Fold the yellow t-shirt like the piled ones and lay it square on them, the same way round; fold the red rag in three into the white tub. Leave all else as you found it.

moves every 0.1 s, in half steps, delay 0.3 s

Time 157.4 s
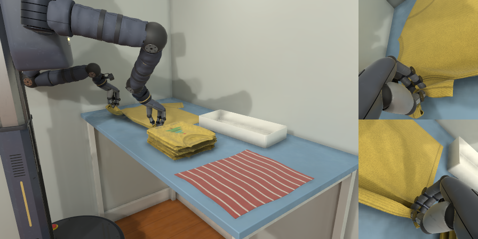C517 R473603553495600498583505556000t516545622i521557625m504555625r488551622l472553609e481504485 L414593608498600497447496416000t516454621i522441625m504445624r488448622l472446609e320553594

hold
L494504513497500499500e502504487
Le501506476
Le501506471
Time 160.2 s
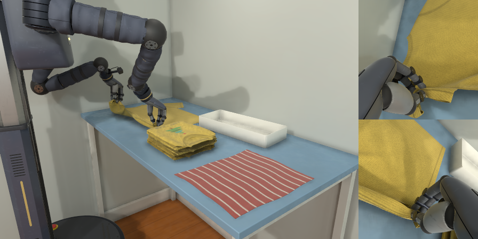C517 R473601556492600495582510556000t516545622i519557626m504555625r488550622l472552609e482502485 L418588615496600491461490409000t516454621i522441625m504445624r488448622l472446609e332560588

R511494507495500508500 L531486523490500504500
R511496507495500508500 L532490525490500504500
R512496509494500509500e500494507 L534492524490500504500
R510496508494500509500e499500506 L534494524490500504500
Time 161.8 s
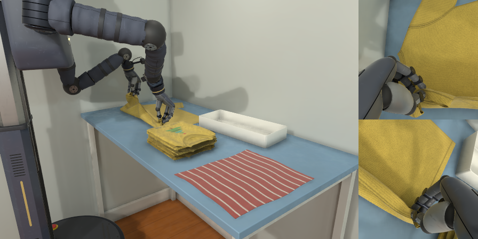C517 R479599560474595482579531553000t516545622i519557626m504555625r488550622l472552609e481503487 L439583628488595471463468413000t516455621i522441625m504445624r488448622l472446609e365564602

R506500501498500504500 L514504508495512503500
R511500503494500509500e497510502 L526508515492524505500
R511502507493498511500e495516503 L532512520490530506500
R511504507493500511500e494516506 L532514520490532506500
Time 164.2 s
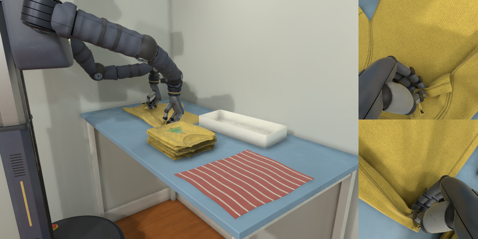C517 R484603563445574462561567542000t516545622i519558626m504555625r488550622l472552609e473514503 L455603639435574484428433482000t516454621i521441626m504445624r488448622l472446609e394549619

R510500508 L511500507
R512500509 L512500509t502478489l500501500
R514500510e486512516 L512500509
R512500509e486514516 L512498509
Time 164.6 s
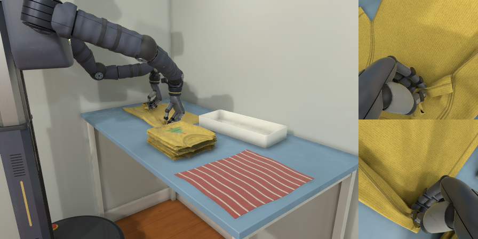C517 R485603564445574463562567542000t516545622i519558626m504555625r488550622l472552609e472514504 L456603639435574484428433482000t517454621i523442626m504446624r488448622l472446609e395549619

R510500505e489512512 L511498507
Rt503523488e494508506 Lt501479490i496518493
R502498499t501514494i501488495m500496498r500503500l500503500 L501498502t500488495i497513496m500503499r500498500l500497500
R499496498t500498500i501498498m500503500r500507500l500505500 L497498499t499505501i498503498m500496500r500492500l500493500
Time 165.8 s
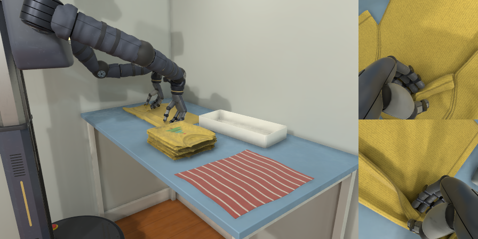C517 R488602566445574462562567542021t515529624i521564625m504564625r488564622l472566609e469519506 L458602641435574484428433482021t515471625i521436625m504436625r488436622l472434609e398546620

R498496497t500497500i500504500m500503500r500503500l500503500 L496496498t500504500i500496500m500496500r500496500l500496500
R496496498t500495500i500505500m500505500r500505500l500505500 L497496499t500504500i500496500m500496500r500495500l500496500
R496496498 L496496500t500504500i500496500m500497500l500496500
R496496498 L497496499
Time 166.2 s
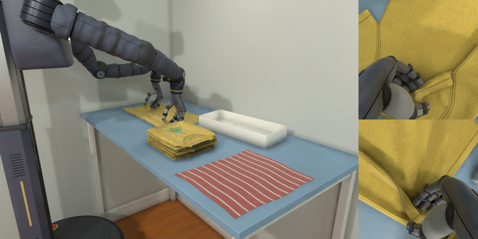C517 R487601565445574462562567542030t515525624i521569625m504569625r488570622l473571609e470518504 L457601641435574484428433482030t515475625i521431625m504431625r488431622l472429609e396547620

L497498499
L499498498m500499500
hold
hold
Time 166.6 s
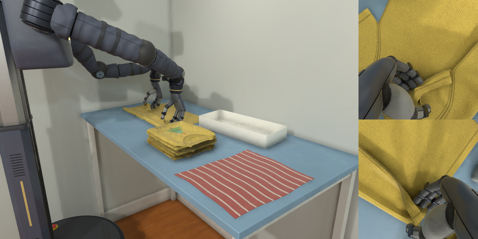C517 R486600565445574462562567542038t515521624i521573625m504573625r488574622l473576609e471518503 L456600641435574484428433482038t515479625i521427625m504427625r488427622l472424609e396547621

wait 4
R503500501502500499500 L503500501499500498500
R504500502 L504500502500500496500
R507500503504500495500 L507500503502500492500
R508500505506500491500 L509500504504500491500
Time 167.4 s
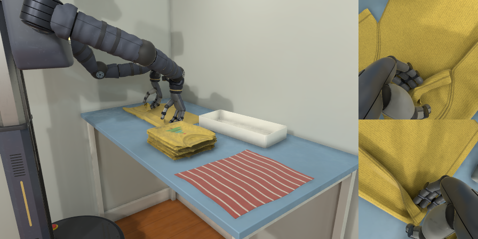C517 R486600565445574463562567542038t515520624i521573625m504574625r488574622l473576609e471518503 L456600641435574484428433482039t515480625i521426625m504426626r488427622l472424609e395547621

R510500505507500489500 L514500503504500488500
R514500508509500488500 L518500506505500485500
R515500509510500486500 L519500507504500483500
R516500511511500484500 L519500507503500482500
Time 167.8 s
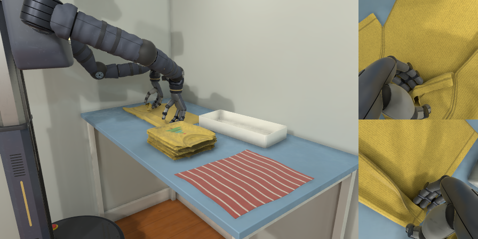C517 R488601566448578465564562544038t515520624i521573625m504574625r488574622l473576609e472518501 L458600642439578485424438481039t515480625i521426625m504426626r488427622l472424609e395548620

R516500511511500484500 L519500507504500481500
R515500509511500484500 L519500507504498481500
R515502509511500484500 L519502507504498481500
R514502508510500486500 L518502506504500483500
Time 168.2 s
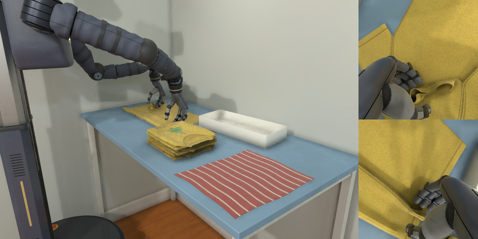C517 R492601568457586471571551548038t515520624i521573625m504574625r488574622l473576609e473517498 L463601643450586487417449480039t515480625i521426625m504426626r488427622l472424609e393549620

R511500507508500490500 L515500505503500486500
R509500506506500491500 L512500504503500489500
R508500505505500492500 L509500504502500492500
L506500501501500494500
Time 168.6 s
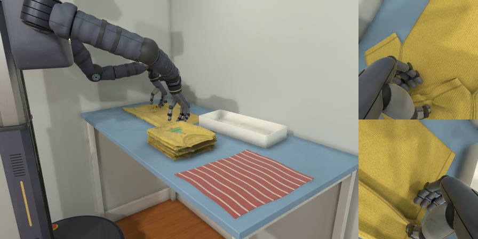C517 R495602570467592478576540552038t515520624i521573625m504574625r488574622l473576609e474516496 L467601645462592490411460478039t515480625i521426625m504426626r488427622l472424609e390551619

R501500502502500499500
R500500500502500499500
hold
hold
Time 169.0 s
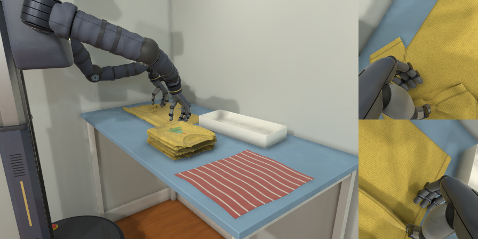C517 R497602571471594480577535553038t515520624i521573625m504574625r488574622l473576609e475516495 L469601646467594491409466477039t515480625i521426625m504426626r488427622l472424609e389551619

R503500501 L500500500502500499500
R504500502501500497500 L501498502501500497500
R506500506502500496500 L502496503501500494500
R508500509505500492500 L503494505503500493500
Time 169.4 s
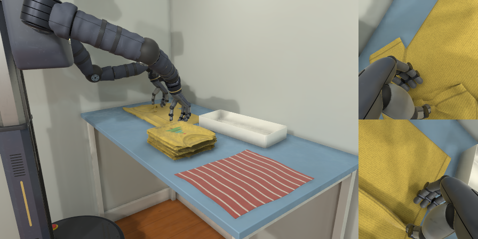C517 R497602571471594481577534553038t515520624i521573625m504574625r488574622l473576609e475516494 L469601646467594491409466477039t515480625i521426625m504426626r488427622l472424609e389551619

R509498511506500491500 L504494507504498491500
R510496513506500491500 L504492510503498489500
R510494515507500489500 L505490511503498486500
R507492519509500488500 L505490511503500486500
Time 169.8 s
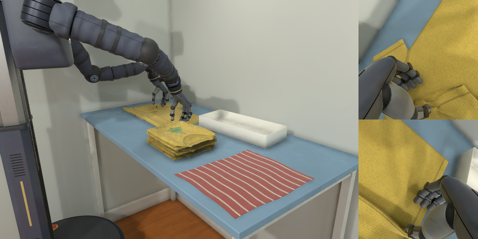C517 R499602573475595483579530554038t515520624i521573625m504574625r488574622l473576609e475516495 L470600646471595493408470476039t515480625i521426625m504426626r488427622l472424609e387552619

R504486521509500488500 L502488511505500485500
R501482521508500486500 L501486513505498485500
R495480522509500488500 L502488511505498485500
R490478522509500488500 L502488511505498485500
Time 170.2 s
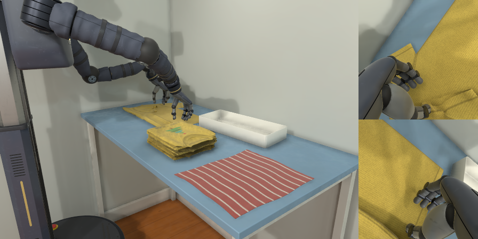C517 R501600577483598489581520555038t515520624i521573625m504574625r488574622l473576609e474516495 L472598649481598495405480475039t515480625i521426625m504426626r488427622l472424609e384553619

R489476521509500488500 L499488510503498486500
R488478519507500489500 L499488510503500489500
R489480516506502491500 L498490508504500491500
R488482515506500494500 L500492507502498492500
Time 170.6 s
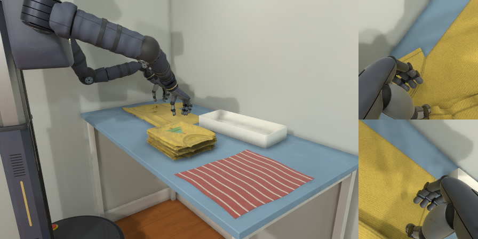C517 R500596582493600495582509556038t515520624i521573625m504574625r488574622l473576609e475515496 L472596652492600498404492473039t515480625i521426625m504426626r488427622l472424609e380554618

R492486510504500495500 L500494504501498494500
R496492505 L499496503502500496500
R497496502
hold
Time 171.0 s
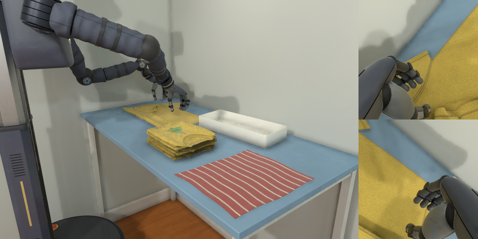C517 R498592586499600500583501556038t515520624i521573625m504574625r488574622l473576609e475514496 L473594653499600500404499472039t515480625i521426625m504426626r488427622l472424609e377555618

hold
hold
B504500500
R500500500 B516500500
B532500499
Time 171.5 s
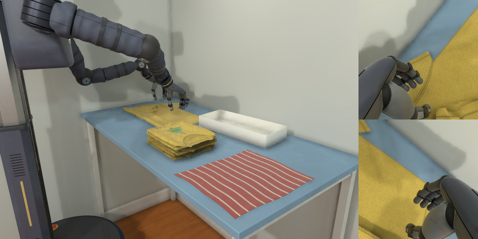C517 R497591586500600500583500556038t515520624i521573625m504574625r488574622l473576609e475514496 L473593654500600501404500472039t515480625i521426625m504426626r488427622l472424609e376555618

B544500499
B550500499
B549500499
B540500499
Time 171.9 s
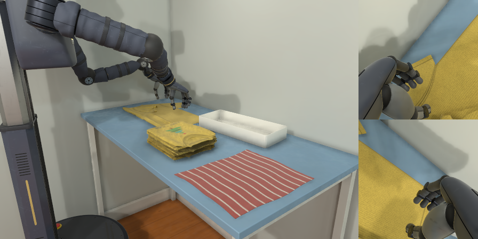C517 R503590588501600500583499556038t515520624i521573625m504574625r488574622l473576609e482514499 L478592656501600501404501472039t515480625i521426625m504426626r488427622l472424609e383555621

B526500499
hold
hold
hold
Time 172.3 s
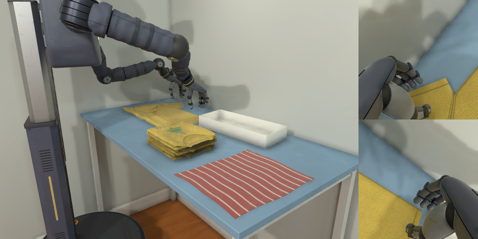C517 R524592595499600500583501556038t515520624i521573625m504574625r488574622l473576609e501514505 L499594663499600500404500473039t515480625i521426625m504426626r488427622l472424609e402555627

hold
hold
hold
hold
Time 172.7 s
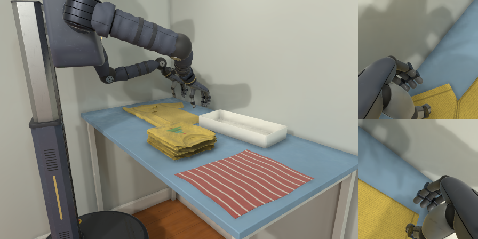C517 R525590595500600500583500555038t515520624i521573625m504574625r488574622l473576609e503514506 L501593663500600501404500473039t515480625i521426625m504426626r488427622l472424609e404555628

hold
R499502498 L496500500
R502508499 L495506503500502500500
R505514497 L493512507500506500500
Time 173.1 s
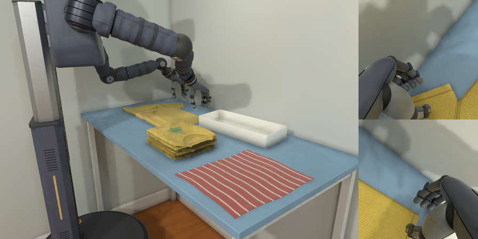C517 R526591596500600500583500555038t515520624i521573625m504574625r488574622l473576609e503514506 L501594663500600501404500473039t515480625i521426625m504426626r488427622l472424609e404555628

R504520495502500499500 L489516509499506498500
R503524493 L486518508501508497500
R503526493501500497500 L488522507501510497500
R504528495501498497500 L490524506501510497500
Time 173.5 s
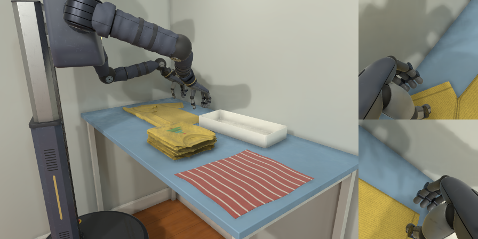C517 R526593595500600500583500556038t515520624i521573625m504574625r488574622l473576609e503514506 L500595664500600501403500475039t515480625i521426625m504426626r488427622l472424609e403555629

R502530496 L493524507499510498500
R502526496502500499500 L494520506500508500500
R499522498 L497516502502506499500
R500516500 L497512499501506497500
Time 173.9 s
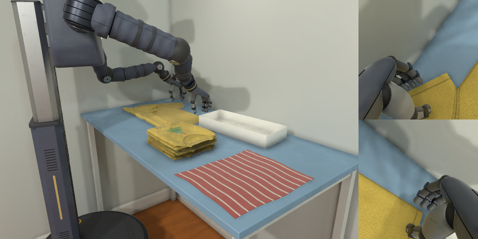C517 R527598594501600501583499556038t515520624i521573625m504574625r488574622l473576609e501518506 L497599666502600501402502481039t515480625i521426625m504426626r488427622l472424609e401555630

R500510500501500497500 L499508498
R500508500 L500506500
R500508500500500500500 L502508499
R500506500 L502508499
